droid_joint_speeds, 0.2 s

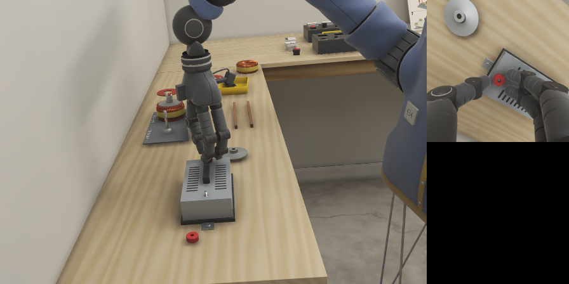R joints 137 18 -116 110 -65 39 71, 658 5 81, -1 0 -100, -32 95 0, 24, tips 0 -24 177, 15 23 178, -15 23 178. Torso joints 445. Camera 746 914 494, -10 -91 -40, -98 15 -9

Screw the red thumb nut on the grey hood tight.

[0.11, -0.07, -0.16, -0.01, 0.18, 0.07, -1.79, 0.84, 0.000, 0.000, 0.000, 0.000, 0.000, 0.000, 0.000, 0.000, 0.000, 0.004]
